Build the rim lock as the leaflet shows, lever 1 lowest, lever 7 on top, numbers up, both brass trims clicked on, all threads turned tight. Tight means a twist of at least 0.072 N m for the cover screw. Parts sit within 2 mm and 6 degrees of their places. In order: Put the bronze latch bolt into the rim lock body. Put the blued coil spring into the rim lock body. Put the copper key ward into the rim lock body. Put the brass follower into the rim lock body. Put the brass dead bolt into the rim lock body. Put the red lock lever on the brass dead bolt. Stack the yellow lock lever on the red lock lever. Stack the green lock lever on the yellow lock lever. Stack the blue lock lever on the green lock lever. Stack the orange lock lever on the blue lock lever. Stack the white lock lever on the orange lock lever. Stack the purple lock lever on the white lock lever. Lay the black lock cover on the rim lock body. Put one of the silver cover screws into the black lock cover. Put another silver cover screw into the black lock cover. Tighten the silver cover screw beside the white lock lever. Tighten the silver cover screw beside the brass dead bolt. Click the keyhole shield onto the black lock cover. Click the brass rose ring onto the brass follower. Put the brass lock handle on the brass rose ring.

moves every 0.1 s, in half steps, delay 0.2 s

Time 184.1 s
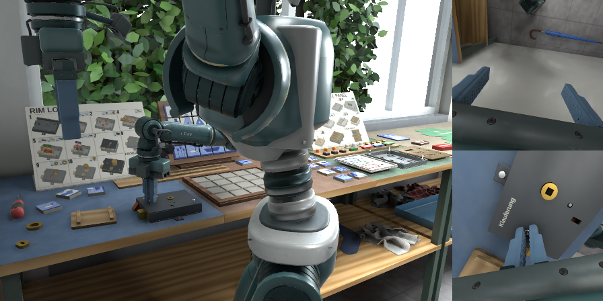C514 R448607502499600500583501445008e510566542 L447527376500600500544500410110e495462320

hold
hold
R504504502499476497510
R504504502499448497506
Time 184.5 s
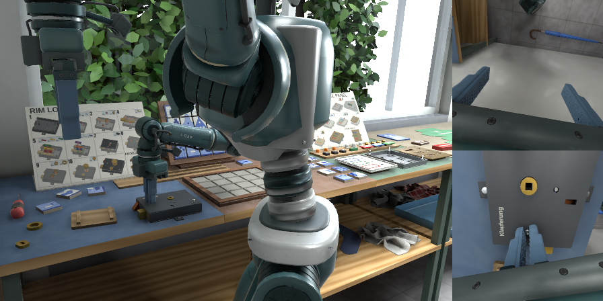C514 R448607502499600500572501431008e511568541 L447527376500600500544500410110e495462320

R502502501501422498500
R499502502502402501500
R498502504500394500500
R500502504501390498500
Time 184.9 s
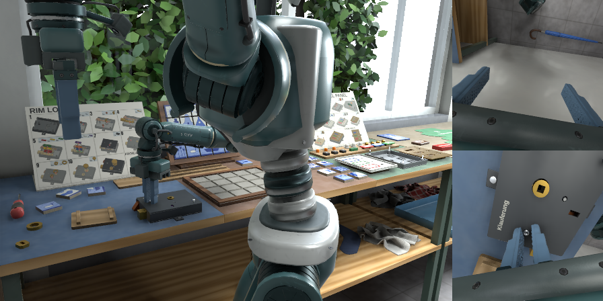C514 R448607502499600500598501480014e509563545 L447527376500600500544500410110e495462320

R500502504501390498500
R501502503500390500500
R503502499498390499500
R503502499498390499500
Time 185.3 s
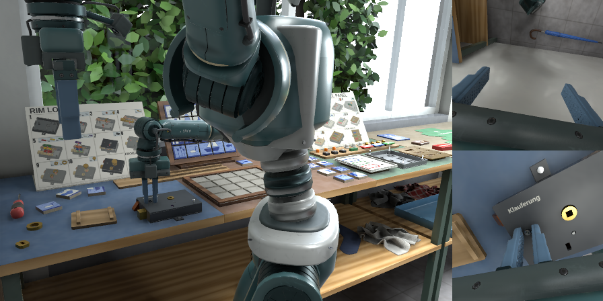C514 R448607503500600500581500558014e506556550 L447527376500600500544500410110e495462320

R500502500500390500500
R501502498500390500500
R501502498500390500500
R501502498501390498500
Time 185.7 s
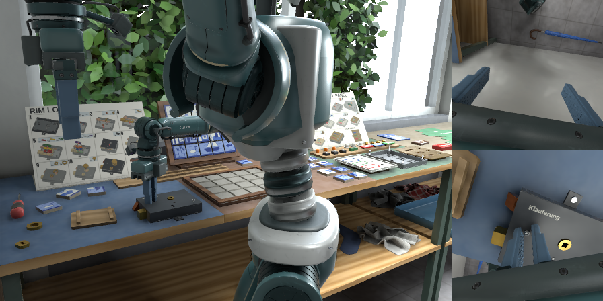C514 R448607503500600500512500599014e504551553 L447527376500600500544500410110e495462320

R501502498500390500500
R503502499500390500500
R502502501501390498500
R502502501501390498500
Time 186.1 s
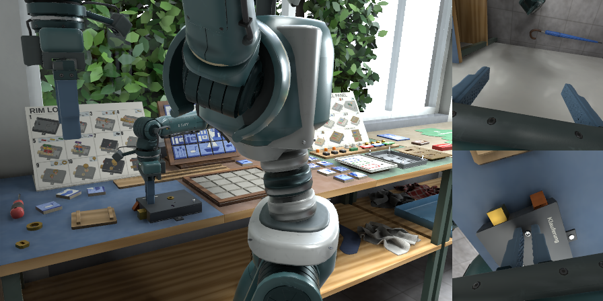C514 R448607502500600500443500582014e502547555 L447527376500600500544500410110e495462320

R501502503500390500500
R500502500500392500500
R499502497500390500500
R498502499500390500500
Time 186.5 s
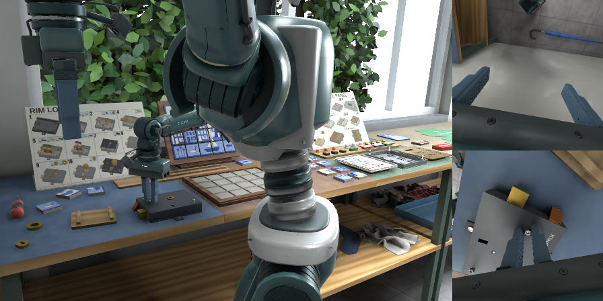C514 R448607503500600500401500514014e500543556 L448527376500600500544500410110e495462320

R501502498501390498500
R499500502501390498500
R500502500501390498500
R500502500500388500500
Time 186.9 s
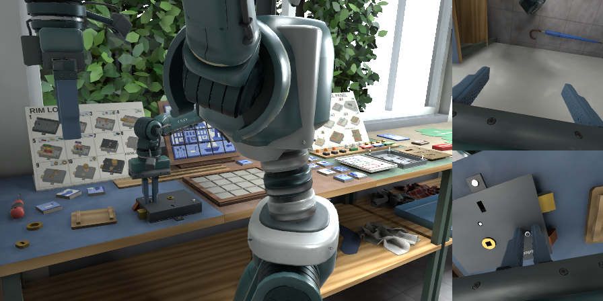C514 R448607503500600500429500429014e498539557 L447527376500600500544500410110e495462320

R503502499500388500500
R502502501501394498486
R502502501501410498500
R500502500500438500500
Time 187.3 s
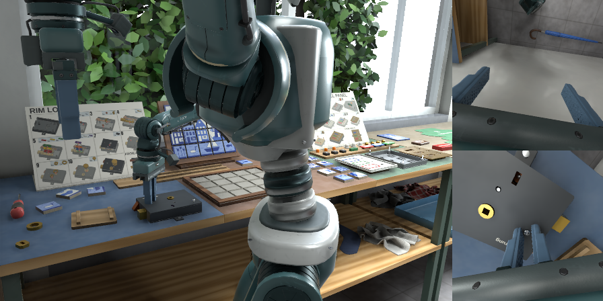C514 R448607502499600500495500400014e496535558 L447527376500600500544500410110e495462320

R501502498500488500500
R500502500500540500500
R500502500500578500500
R500502500500600500500
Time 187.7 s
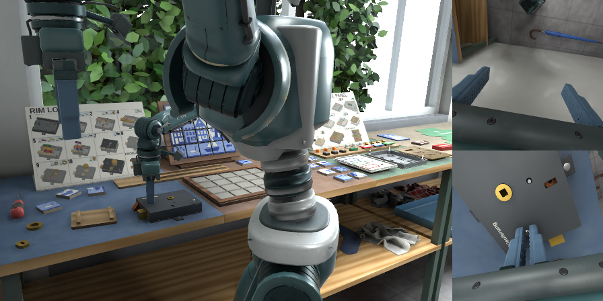C514 R448607503499600500523500403008e496535558 L447527376500600500544500410110e495462320

R501502498500610500500
R501502498500614500500
R501502498499612502500
R501502498499614502500
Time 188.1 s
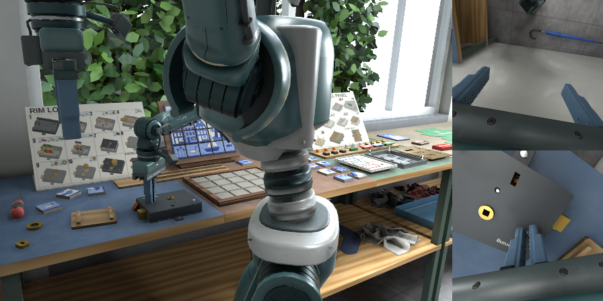C514 R448607503500600501452500412008e498538557 L447527376500600500544500410110e495462320

R501502498500614500500
R501502498500614500500
R501502498500614500500
R501502498500614500500
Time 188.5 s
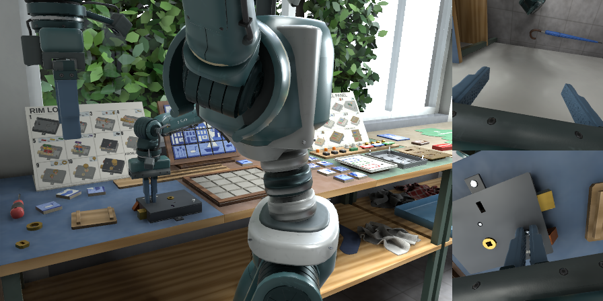C514 R448607503500600500403500476008e500542556 L447527376500600500544500410110e495462320

R501502498500612500500e506514496
R501502498500612500500
R501502498500614500500
R501502498500612500500
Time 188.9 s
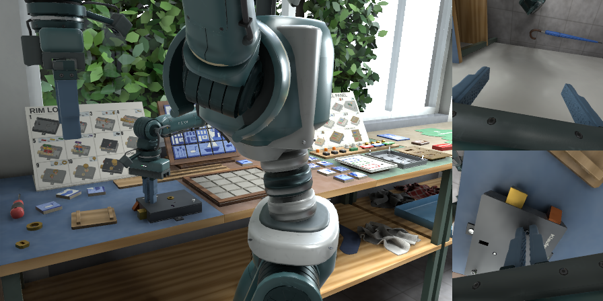C514 R448607503501600500417501556008e501546555 L447527376500600500544500410110e495462320

R501502498500614500500
R501502498500614500500
R501502498502614501500
R500502500502612501500
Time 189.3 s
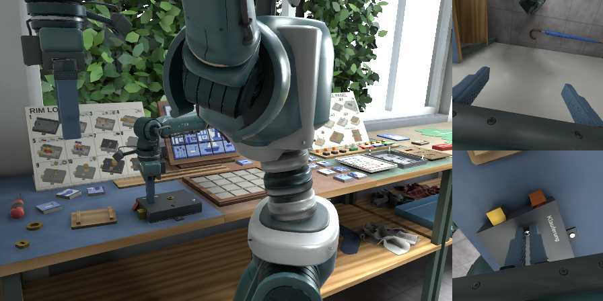C514 R448607503501600499485501599008e503550553 L447527376500600500544500410110e495462320

R500502500500612500500
R500502500500614500500
R500502500500612500500
R500502500500612500500
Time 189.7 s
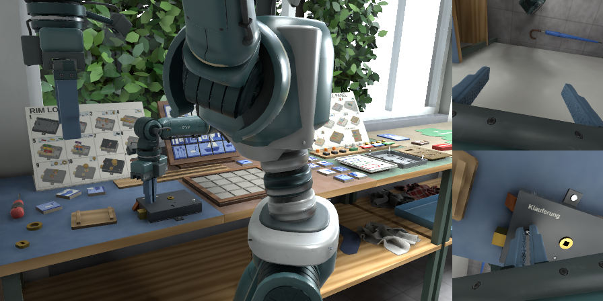C514 R448607503500600500562500578008e506555551 L447527376500600500544500410110e495462320

R500502500500614500500
R502502501500614500500
R502502501502614501500
R502502501502610501500
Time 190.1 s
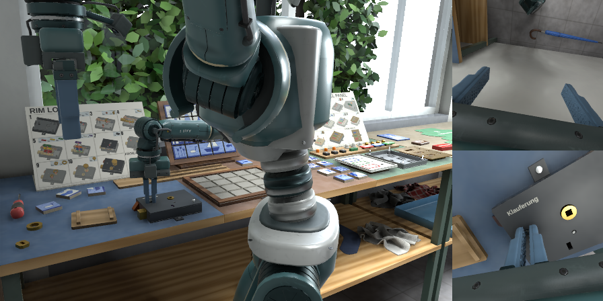C514 R448607502500600499600500508008e508561547 L447527376500600500544500410110e495462320

R502502501500592500500
R502502501500570500500
R502502501500540500500
hold
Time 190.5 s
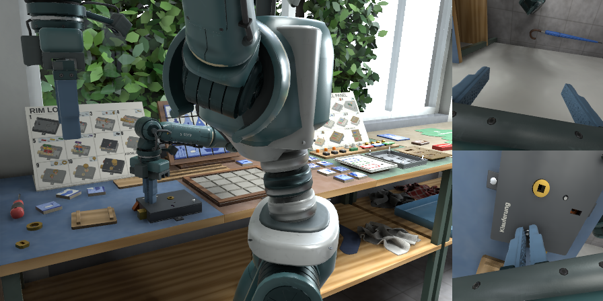C514 R448607503500600500580500440008e511567542 L447527376500600500544500410110e495462320

hold
R503502499500478500510
R503502499500448500506
R502502501501422498500
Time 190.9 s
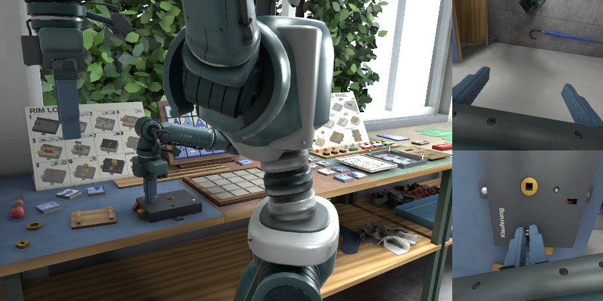C514 R448607502499600500574500433009e511567542 L447527376500600500544500410110e495462320

R498502504500402500500
R500502504500394500500
R500502504500390500500
R498502504500392500500
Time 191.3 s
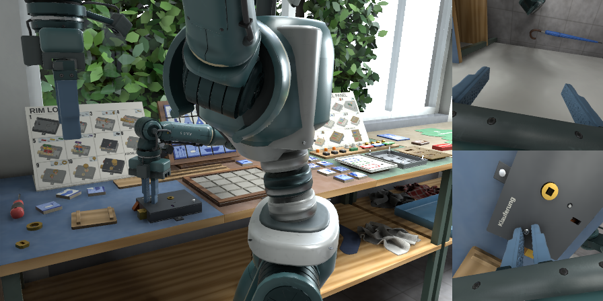C514 R448607502500600499600500501014e508561547 L448527376500600500544500410110e495462320

R499502502500390500500
R501502498500388500500
R501502498500390500500
R500502500500390500500
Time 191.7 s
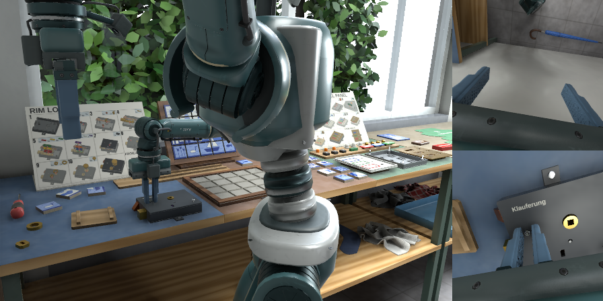C514 R448607503500600499575500567014e506555551 L447527376500600500544500410110e495462320

R500502500501392498500
R500502500501390498500
R502502501501388498500
R502502501500390500500
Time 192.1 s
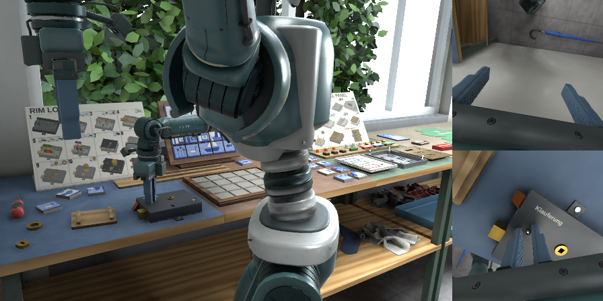C514 R448607502500600500502500600014e503550553 L447527376500600500544500410110e495462320

R503502499500392500500
R503502499501390498500
R502502501501390498500
R501502503501390498500
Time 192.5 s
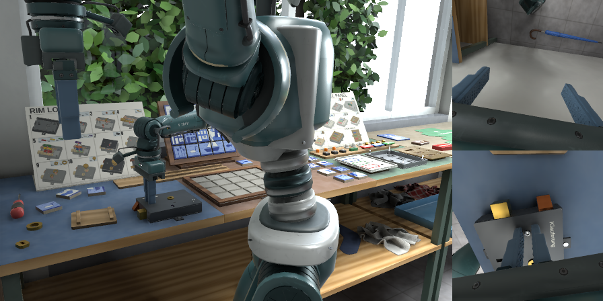C514 R448607502500600500427500569014e501545555 L447527376500600500544500410110e495462320

R501502503501392498500
R501502503500390500500
R500502500498390499500
R501502498501388498500
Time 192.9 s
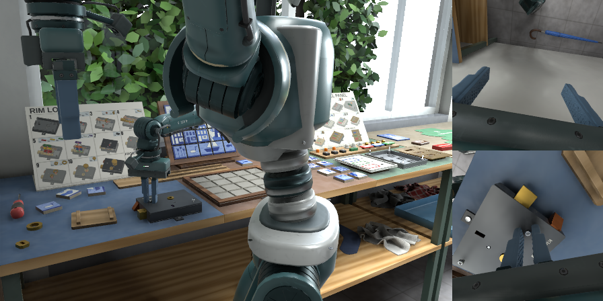C514 R448607503500600500401500483014e499541557 L447527376500600500544500410110e495462320

R498500499501388498500
R501502498501390498500
R501502498500390500500
R501502498498390499500
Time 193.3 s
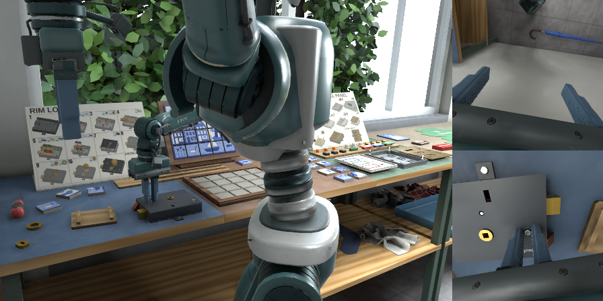C514 R448607503500600501438501421014e497538557 L447527376500600500544500410110e495462320

R503502499501394498486
R502502501501410498500
R502502501501438498500
R501502498500488500500
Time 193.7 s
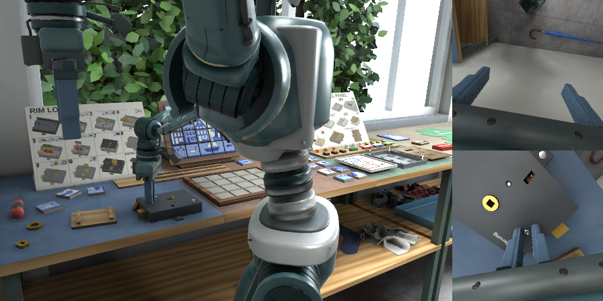C514 R448607502499600500513500401010e496535558 L447527376500600500544500410110e495462320

R500502500500540500500
R500502500500578500500
R500502500500602500500
R500502500500610500500
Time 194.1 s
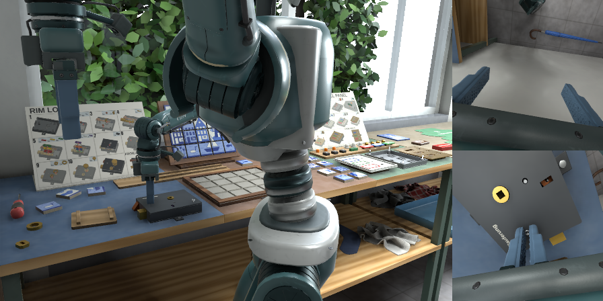C514 R448607503500600500501500400008e496536558 L447527376500600500544500410110e495462320

R501502498499610502500
R501500498501614503500
R501502498500612500500
R501502498500612500500
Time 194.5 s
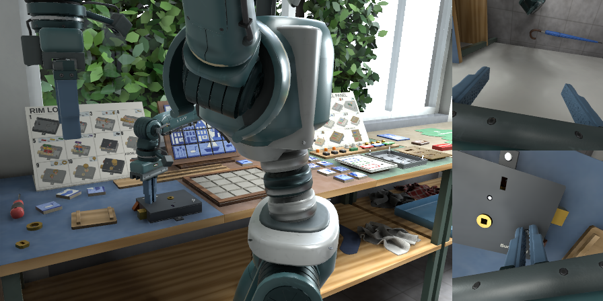C514 R448607503500600500435500424008e498539557 L447527376500600500544500410110e495462320

R501502498500614500500e506512496
R501502498500612500500
R501502498500612500500
R501502498499614502500
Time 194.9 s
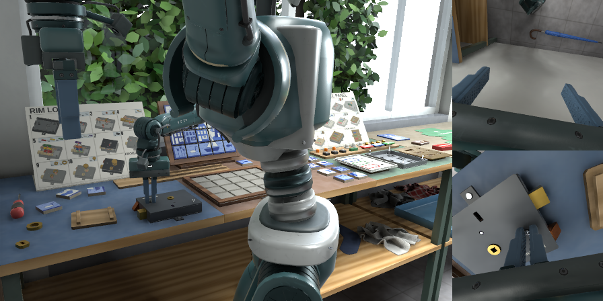C514 R448607503500600500400500496008e500542556 L447527376500600500544500410110e495462320

R501502498499614502500
R501502498500612500500
R501502498500612500500
R501502498500612500500
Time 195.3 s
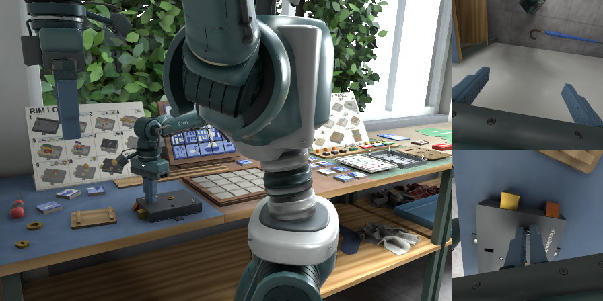C514 R448607503500600500430500571008e502546555 L447527376500600500544500410110e495462320

R501502498500612500500
R501502498500612500500
R501502498500614500500
R500502500500614500500
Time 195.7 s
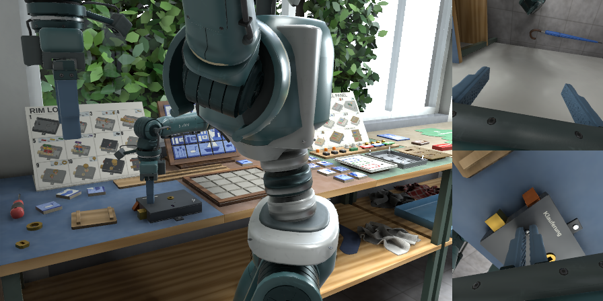C514 R448607503500600500505500600008e504551553 L447527376500600500544500410110e495462320

R500502500500612500500
R500502500500612500500
R500502500500612500500
R500502500500614500500
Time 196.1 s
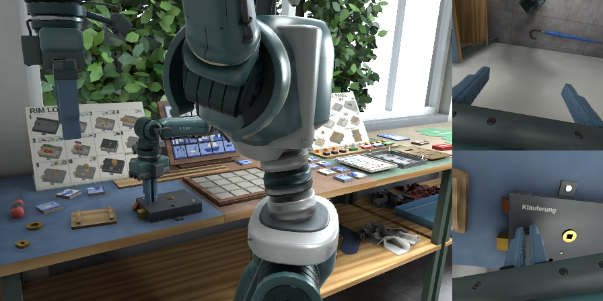C514 R448607503500600499577500564008e507556550 L447527376500600500544500410110e495462320

R500502500500614500500
R502502501500614500500
R502502501502610501500
R502502501502592501500
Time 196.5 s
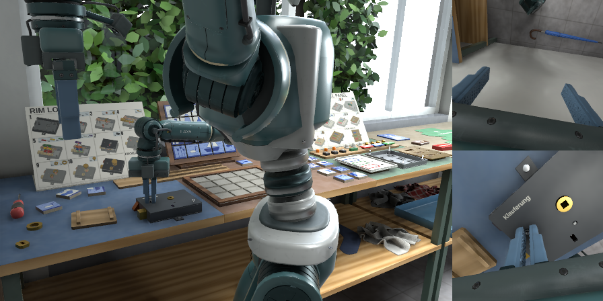C514 R448607502500600499599500487008e509563545 L447527376500600500544500410110e495462320

R503502499500570500500
R503502499498540499500
R503502499500516500500
hold
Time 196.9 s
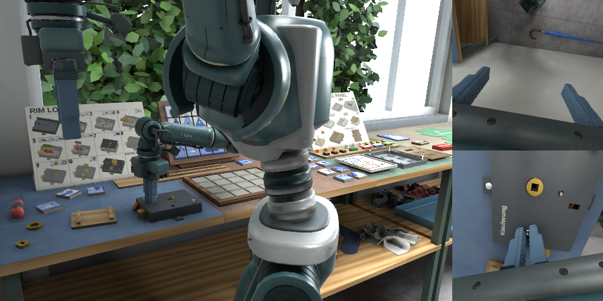C514 R448607503499600500575501433008e511567541 L447527376500600500544500410110e495462320

hold
R503502499499480497510
R503502499499454497506
R503502499498430499500
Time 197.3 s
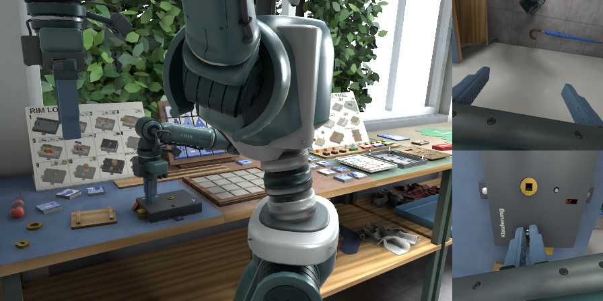C514 R448607503499600500574501433008e511566542 L447527376500600500544500410110e495462320

R500502500500412500500
R501502503503404499500
R499502506500406500482
R499502506500420500500
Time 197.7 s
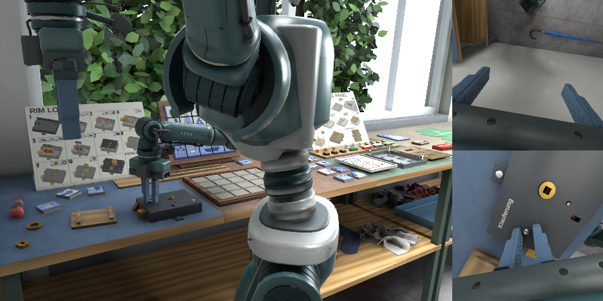C514 R448607502499600500598500483018e509561546 L448527376500600500544500410110e495462320

R498502504500446500500
R501502503500490500500
R501502503500534500500
R501502503502570501500
